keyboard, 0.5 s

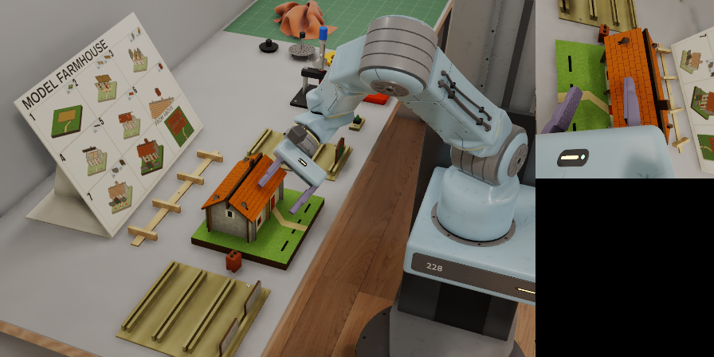R -4 743 1020, -63 50 -59, -75 -57 32, 65. Base. Camera 838, 0 58 81, 100 0 0

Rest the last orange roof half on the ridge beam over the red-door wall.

> r3
